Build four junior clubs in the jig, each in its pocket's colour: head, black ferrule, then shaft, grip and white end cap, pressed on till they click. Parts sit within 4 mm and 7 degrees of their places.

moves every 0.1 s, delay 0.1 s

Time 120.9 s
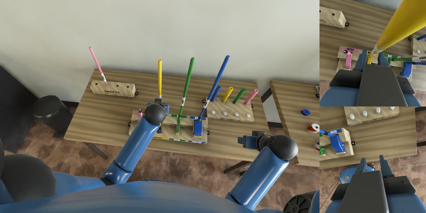C559 R602676311504591541599500489041e553654231 L505672356507576564599500489035e457655257

L498496488
L494493478
L488495479
L481499488
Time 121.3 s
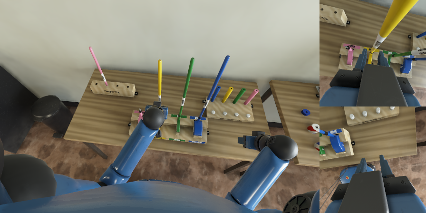C559 R602676311504591540599500489041e553654230 L503671350507576564599500489035e455655253

L469504503
L458508515
L450511524
L446512529
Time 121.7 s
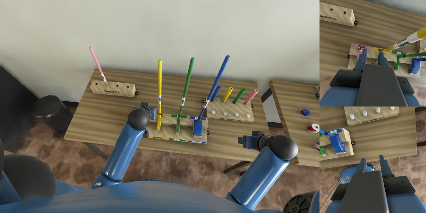C559 R602676311504591541599500489041e553654230 L488673352507577564599500489035e451655247

L444512531
L444512531
L444512532
L444512532
